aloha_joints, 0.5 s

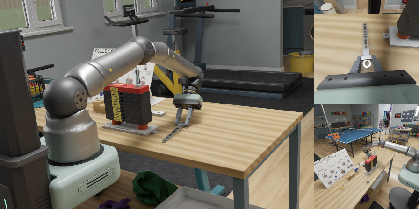R joints -9 75 -14 48 6 102 -12, 584 10 797, -69 -13 -71, -18 98 1, 32. Torso joints 499. Base. Camera -554 -801 1294, 74 61 -28, 61 -79 -9
[-0.150, 1.305, -0.237, 0.843, 0.099, 1.783, -0.214, 0.29, 0.499, 0.000, 0.000, 0.000]

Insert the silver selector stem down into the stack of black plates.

[-0.153, 1.246, -0.239, 0.872, 0.090, 1.813, -0.220, 0.01, 0.499, 0.000, 0.000, 0.000]
